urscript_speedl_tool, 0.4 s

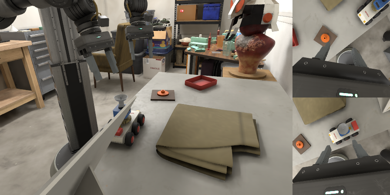R -130 176 569, 31 93 -19, -51 0 -86, 68. L -22 176 792, 9 95 -28, -95 0 -32, 68. Base. Camera 373, -1 42 91, 100 3 0

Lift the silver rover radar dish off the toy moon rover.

speedl(in_tool([0.007, 0.004, 0.005, 0.00, -0.01, 0.00]), a=5) # right
rq_move(97) # right
speedl(in_tool([0.007, -0.003, 0.003, 0.00, -0.01, 0.00]), a=5) # left
rq_move(98) # left
set_base([0.110, 0.000, 0.000])
